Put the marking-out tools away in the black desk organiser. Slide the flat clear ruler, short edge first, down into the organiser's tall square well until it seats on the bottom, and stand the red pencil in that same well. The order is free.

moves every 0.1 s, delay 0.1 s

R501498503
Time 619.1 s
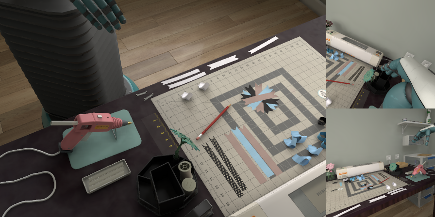C555 R469604396541591496549474417096t515488623i521606624m504606625r487607622l472604602e385595366

Rm500498500
Ri498500500m500481499r500489501l500498501
Ri496500500m500456485r500458494l502476507
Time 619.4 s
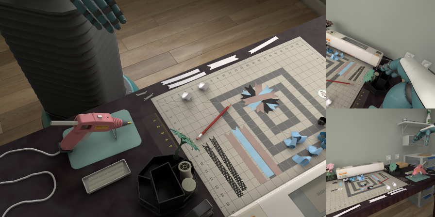C555 R469604396541591496549474417096t515488623i521606624m504605625r487606622l472604602e385595366

Ri495500500m502444462r502436467l506446496
Rm502458456r503448447l507438468
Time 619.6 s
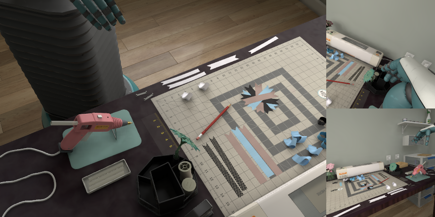C555 R469604396541591496549474417081t515488623i518606624m504562610r488564615l474578609e385595366

Ri498500500m502481468r502475456l504461454
Rl502488462
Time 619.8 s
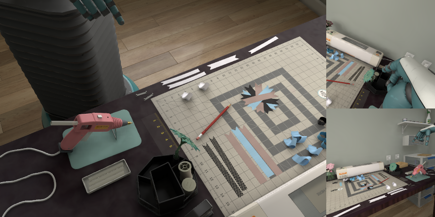C555 R469604396541591496549474417071t515488623i516604624m506544582r490539575l478538577e385595366

Rm500499493
Rm500500495r500501495l501501494
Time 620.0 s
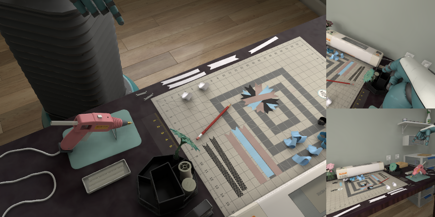C555 R469604396541591496549474417071t515488623i516605624m506543579r490539571l478539563e385595366

Rr500500498l500500498
R503499504501500499500r500500498
